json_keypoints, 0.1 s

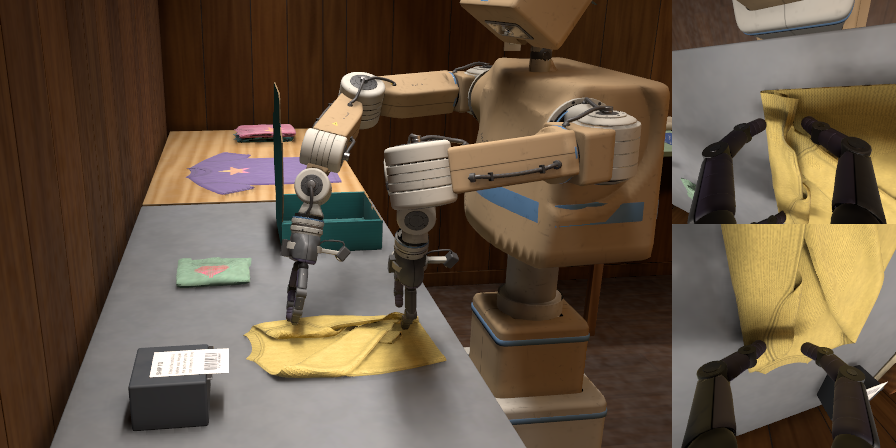R 476 61 44, 20 35 -92, -8 94 34, 40, tips 0 -29 146, 0 28 146. L 271 50 34, 0 -31 -95, 0 95 -31, 40, tips 0 29 146, 0 -28 146. Base. Camera 560 1295 628, -12 -94 -32, -99 13 0
{"right": {"points": [452.7, 19.5, 153.8, 478.5, 32.9, 33.5, 474.0, 89.2, 53.8], "thumb": [0.0, -28.9, 146.1], "index": [0.0, 27.7, 146.3]}, "left": {"points": [271.3, 87.6, 147.7, 271.2, 78.6, 24.2, 271.3, 21.2, 43.2], "thumb": [0.0, 28.6, 145.8], "index": [0.0, -28.4, 146.2]}, "base": [0.0, 0.0, 0.000]}

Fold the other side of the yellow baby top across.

{"right": {"points": [451.7, 20.8, 153.4, 478.5, 36.6, 33.8, 473.4, 91.9, 54.7], "thumb": [0.0, -28.2, 146.1], "index": [0.0, 27.8, 146.2]}, "left": {"points": [271.7, 83.0, 149.5, 271.5, 82.3, 25.8, 271.7, 24.3, 40.6], "thumb": [0.0, 28.4, 145.5], "index": [0.0, -28.1, 146.1]}, "base": [0.0, -0.2, 0.000]}
